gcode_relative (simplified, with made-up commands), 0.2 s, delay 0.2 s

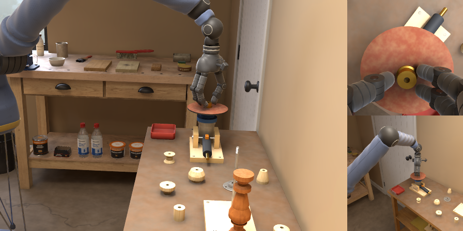R 491 -892 1057, 1 -1 -100, -95 32 -1, 30, tips 0 -27 176, 15 25 178, -15 26 178. Base. Camera -795 -1697 1504, 76 57 -32, 61 -79 4

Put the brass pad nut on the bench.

G91 G1 X-1.1 Y-0.3 Z-0.3 A0.3 B0.3 C-22.5 S30.2
